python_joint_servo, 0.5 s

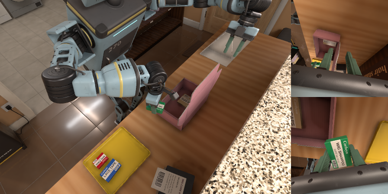R joints 138 38 -111 103 103 -78 41, 509 -188 929, 0 -1 -100, 34 -94 1, 49. L joints 125 29 -75 56 -73 96 -58, 644 192 1047, -2 -42 -91, 100 -1 -2, 34. Torso joints 379. Base. Camera 790 -520 1590, -43 42 -80, 76 65 -7
right.servo_j([2.416, 0.666, -1.940, 1.800, 1.793, -1.370, 0.714])
right.gripper.move(0.049)
left.servo_j([2.176, 0.500, -1.311, 0.976, -1.278, 1.678, -1.021])
left.gripper.move(0.034)
torso.move(0.379)
base.move(0.000, 0.000, 0.000)

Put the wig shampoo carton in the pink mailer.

right.servo_j([2.317, 0.340, -1.933, 1.423, 1.840, -1.335, 0.997])
right.gripper.move(0.045)
left.servo_j([2.172, 0.499, -1.312, 0.976, -1.279, 1.676, -1.020])
torso.move(0.381)
